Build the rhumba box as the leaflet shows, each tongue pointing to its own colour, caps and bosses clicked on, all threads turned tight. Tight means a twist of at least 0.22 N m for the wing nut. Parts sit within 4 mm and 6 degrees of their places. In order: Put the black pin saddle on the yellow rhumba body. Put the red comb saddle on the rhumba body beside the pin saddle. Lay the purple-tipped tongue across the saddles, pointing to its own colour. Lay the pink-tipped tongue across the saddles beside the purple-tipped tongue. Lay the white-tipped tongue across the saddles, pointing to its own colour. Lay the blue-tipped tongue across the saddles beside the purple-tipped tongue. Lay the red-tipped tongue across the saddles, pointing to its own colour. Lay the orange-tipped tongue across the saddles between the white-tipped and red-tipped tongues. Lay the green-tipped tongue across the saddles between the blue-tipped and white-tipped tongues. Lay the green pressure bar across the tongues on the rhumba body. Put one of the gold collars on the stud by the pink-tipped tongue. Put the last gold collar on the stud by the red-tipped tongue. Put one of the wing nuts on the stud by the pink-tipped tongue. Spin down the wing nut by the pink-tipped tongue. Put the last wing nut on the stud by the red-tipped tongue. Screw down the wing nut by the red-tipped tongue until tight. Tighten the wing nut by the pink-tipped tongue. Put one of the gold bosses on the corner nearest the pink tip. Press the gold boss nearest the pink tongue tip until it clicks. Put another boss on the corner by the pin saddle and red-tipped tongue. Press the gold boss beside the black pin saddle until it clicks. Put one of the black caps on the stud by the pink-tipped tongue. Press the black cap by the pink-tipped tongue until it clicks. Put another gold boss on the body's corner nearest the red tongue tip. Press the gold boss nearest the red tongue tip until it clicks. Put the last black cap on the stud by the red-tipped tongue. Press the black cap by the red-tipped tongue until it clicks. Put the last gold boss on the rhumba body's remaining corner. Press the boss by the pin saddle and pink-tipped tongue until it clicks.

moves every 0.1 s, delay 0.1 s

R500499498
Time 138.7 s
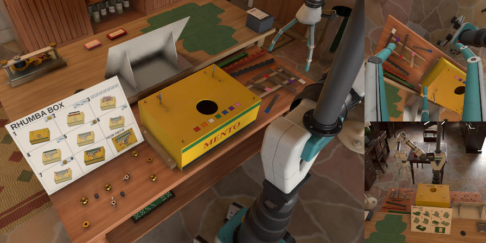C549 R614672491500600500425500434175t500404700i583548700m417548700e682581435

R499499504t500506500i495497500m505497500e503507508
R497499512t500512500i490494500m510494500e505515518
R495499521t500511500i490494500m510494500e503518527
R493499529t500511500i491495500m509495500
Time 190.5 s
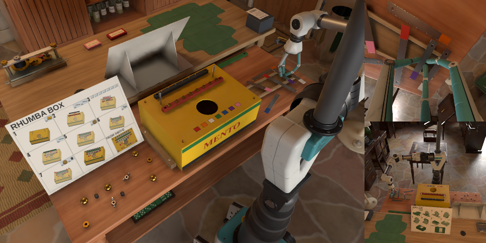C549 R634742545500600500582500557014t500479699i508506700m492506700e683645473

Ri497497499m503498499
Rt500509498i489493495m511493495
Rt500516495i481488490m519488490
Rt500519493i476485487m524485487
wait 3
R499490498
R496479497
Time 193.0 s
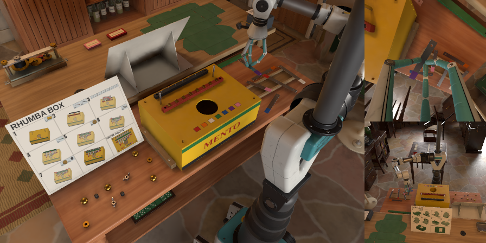C549 R577704516500600500581500559006t500482698i504504699m496504699e661645490

R440467468
R440467468500499500500
R439467468e443487516
R439468468e442480513
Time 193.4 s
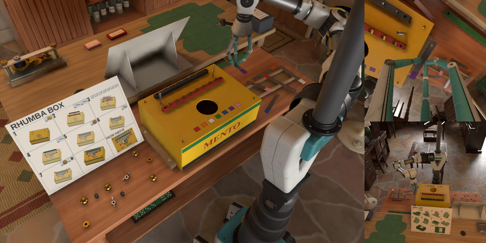C549 R559694507500600500580500559006t500482698i504504699m496504699e643644497

R439471467e442472509
R439478467e445471505
R444498470500499501500e451481502
R451519473e458496501
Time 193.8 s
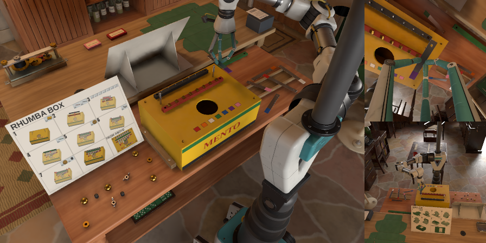C549 R542686498501600500580500560006t500482698i504504699m496504699e624636501

R466537481e473511501
R480543489e488520502
R492537495e496518501
R498527497
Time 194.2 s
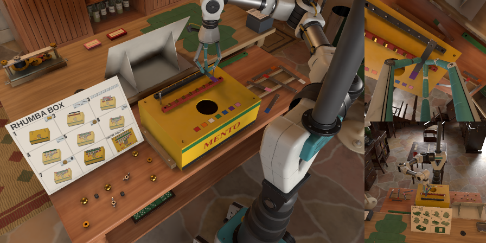C549 R526694490500600500580500561006t500482698i504504699m496504699e613637501

R500515497
R500507498
hold
hold
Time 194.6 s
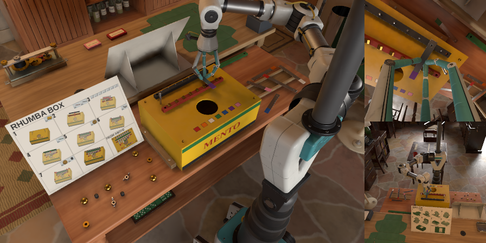C549 R526701490500600500579500561006t500482698i504504699m496504699e613640501

hold
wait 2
R499503498500500499500
R499506498
R499509498
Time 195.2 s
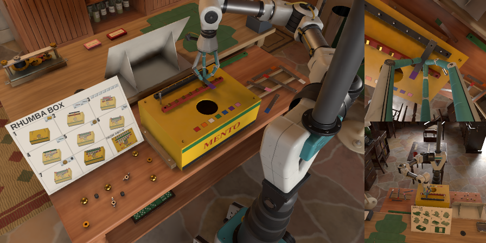C549 R526702490500600500579500561006t500482698i504504699m496504699e613640501

R499509498
R500506498
hold
hold
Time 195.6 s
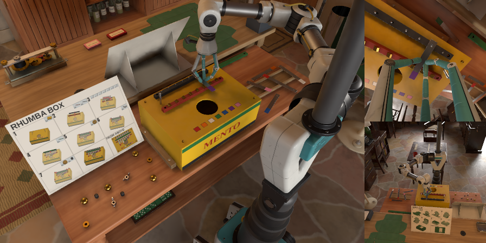C549 R526704490500600500579500561006t500482698i504504699m496504699e613641501

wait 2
Rt500517495i480487490m520487490
Rt500508497i494495495m506495495
Rt500499500i510504499m490504499
Rt500495501i516508501m484508501
Ri515507502
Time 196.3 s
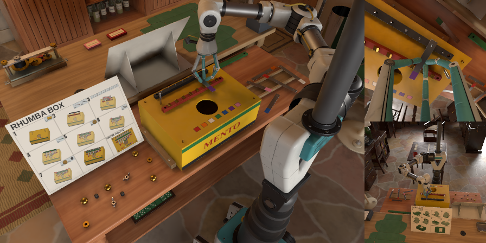C549 R526705490500600500579500561013t500482698i508505698m491505698e613642501

Rt500494502
Rt500496502i502501500m495503501
Rt500499501m495502501
R500495498t500501499m494503501
R500486498m493503501
